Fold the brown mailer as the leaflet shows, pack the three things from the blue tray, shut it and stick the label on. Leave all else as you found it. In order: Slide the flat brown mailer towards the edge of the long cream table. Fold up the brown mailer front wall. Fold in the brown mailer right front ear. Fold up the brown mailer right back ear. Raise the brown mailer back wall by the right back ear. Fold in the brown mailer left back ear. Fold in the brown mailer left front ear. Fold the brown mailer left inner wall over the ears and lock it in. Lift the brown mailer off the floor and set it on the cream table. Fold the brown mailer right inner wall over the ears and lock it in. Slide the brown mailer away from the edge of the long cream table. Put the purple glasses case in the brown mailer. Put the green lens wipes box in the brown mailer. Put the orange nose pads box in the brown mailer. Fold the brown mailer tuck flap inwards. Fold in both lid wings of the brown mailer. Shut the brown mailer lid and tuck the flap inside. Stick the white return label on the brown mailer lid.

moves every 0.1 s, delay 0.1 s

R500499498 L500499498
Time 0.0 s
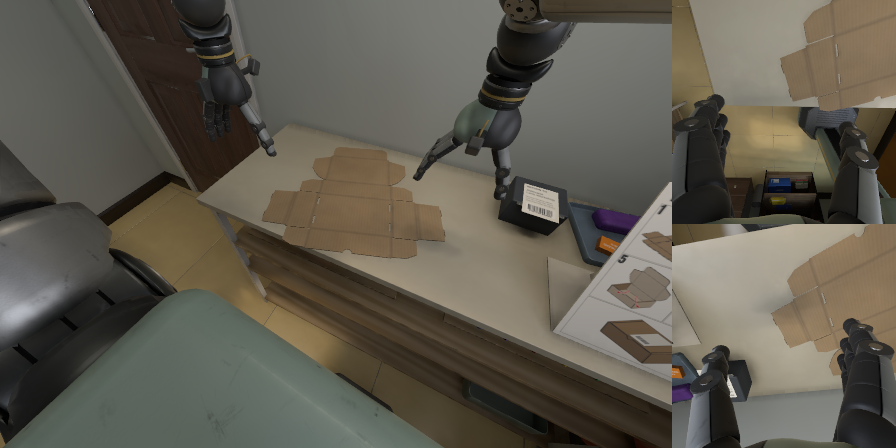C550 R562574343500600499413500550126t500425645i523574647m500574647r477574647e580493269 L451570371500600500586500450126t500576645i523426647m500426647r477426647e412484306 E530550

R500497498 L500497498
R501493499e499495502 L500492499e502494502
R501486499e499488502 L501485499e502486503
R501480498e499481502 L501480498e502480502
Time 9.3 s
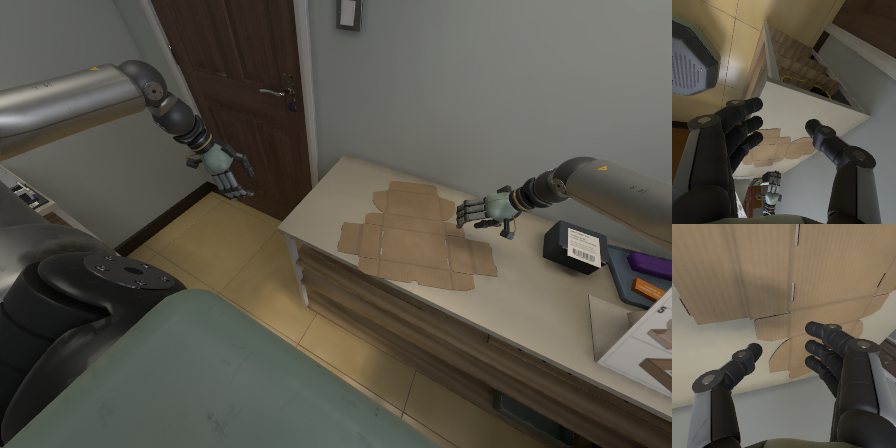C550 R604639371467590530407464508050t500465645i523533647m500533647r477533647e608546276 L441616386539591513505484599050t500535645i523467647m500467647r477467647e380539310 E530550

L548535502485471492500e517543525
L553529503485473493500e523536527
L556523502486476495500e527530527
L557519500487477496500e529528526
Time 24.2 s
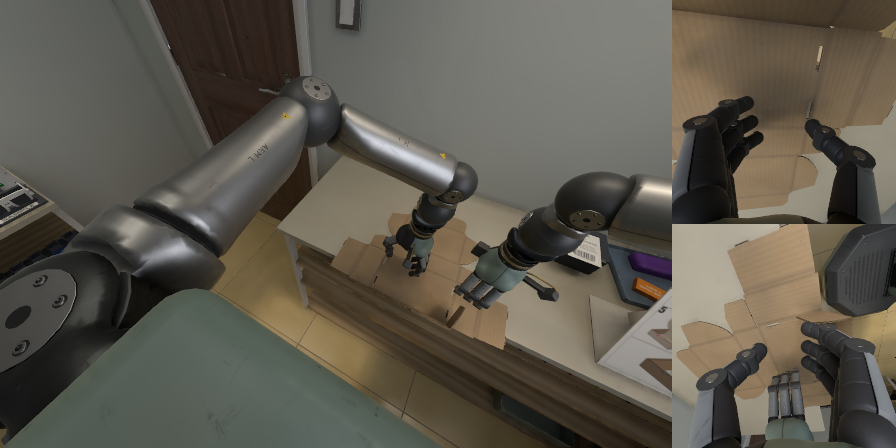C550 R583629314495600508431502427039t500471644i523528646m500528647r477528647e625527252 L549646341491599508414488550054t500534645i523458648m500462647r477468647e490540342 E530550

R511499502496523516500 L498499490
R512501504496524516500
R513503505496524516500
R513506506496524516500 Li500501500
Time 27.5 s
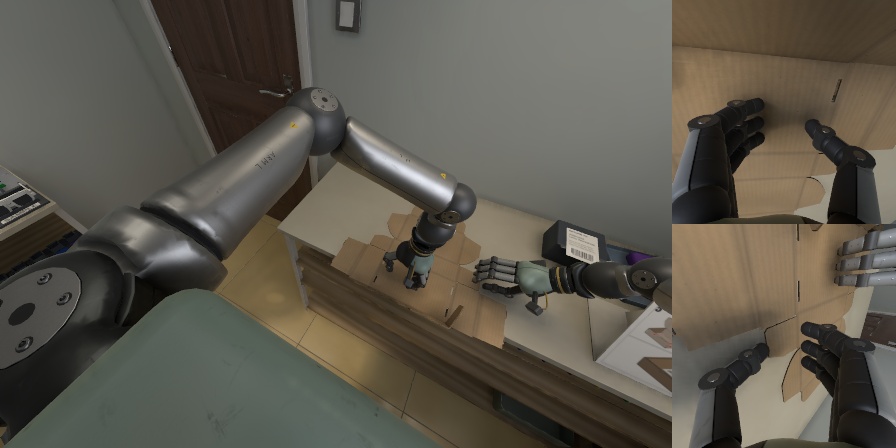C550 R604651329438571535438429534036t500473644i523528646m500528647r477528647e636564235 L549653335492599507413489548047t500534645i523469645m500469646r477470646e492545343 E530550

R490497505t500492502 Li500494503r500494502
R490498505 Li500493503m500494502r500493502
R493494504 Lr500493502
R494490503 Lm500494502r500492501
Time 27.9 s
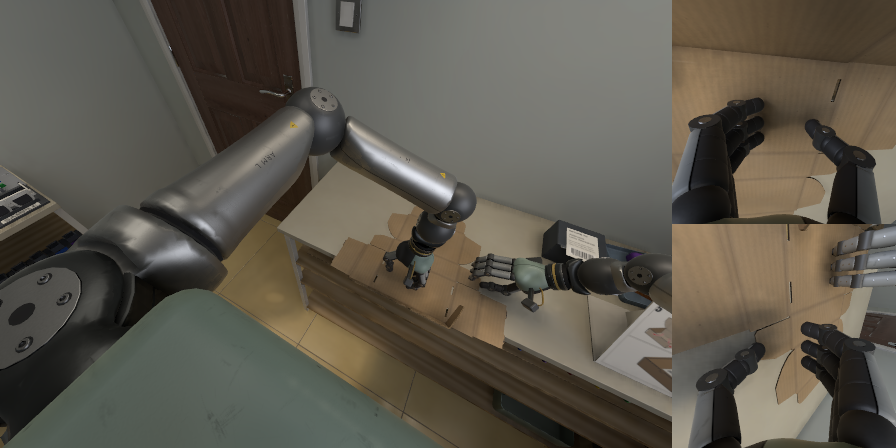C549 R601650330439571535438430534042t500468646i523528646m500528647r477528647e636564236 L549653335492599507413490548048t500534645i523469646m500469646r477469646e492545343 E530550

R493485503t500499500 Li500492502m500493502
R492480504t500503499
R487478506t500505499 Lr500492501
R481478509t500508499 Li500491502m500492502
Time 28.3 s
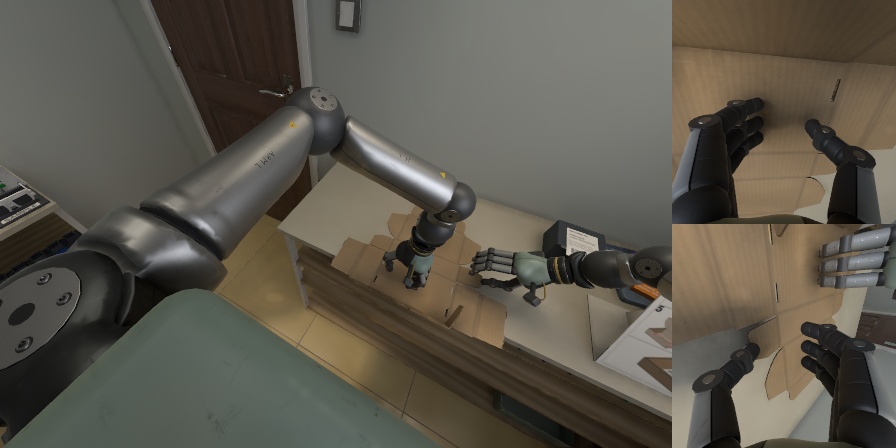C550 R599643331439571534438430535048t500461646i523528646m500528647r477528647e636562235 L549653335492599507413489548048t500534645i523469646m500469646r477468646e492544343 E530550

R475483513t500511498e497494509
R470490516500499501500t500512498 Lr500492501
R466502517498499498500t500511499 Li500490503m500491502r500492502
R468512516496500494500 L498509500501500501500i500489503m500490502
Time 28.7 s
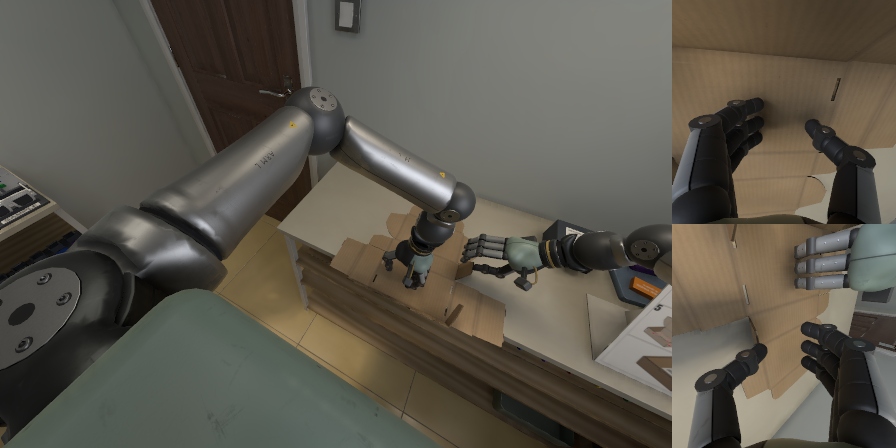C549 R590636337440573534436431535035t500475643i523528646m500528647r477528647e636558239 L549652336492599507413489548048t500534645i523469646m500469646r477467646e492544344 E530550

R474517513495500491500
R478520511494500490500t500491503 Li500490502
R481523510495501492500t500487504 Lr500495501
R483522509497501495500t500487504
